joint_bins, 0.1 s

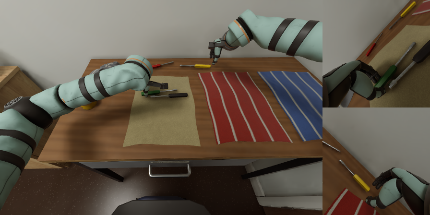R joints 107 62 -90 80 -127 62 -140, 714 -232 201, 9 0 -100, 99 -6 9, 29, tips 12 19 104, 17 60 105, 4 61 105. L joints 79 39 -55 105 78 -117 115, 576 61 135, 0 1 -100, -100 -8 0, 20, tips 12 -23 104, 18 -56 105, 3 -56 105. Torso joints 148. Base. Head 0 39. Camera 211 -1 526, 59 0 -81, 0 -100 0

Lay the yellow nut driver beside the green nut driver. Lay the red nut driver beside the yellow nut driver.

128 127 128 126 128 127 128 91 128 128 128 128 128 128 128 128 128 129 128 128 128 130 127 128 66 128 128 128 128 128 128 128 128 128 128 128 128 128 128 128
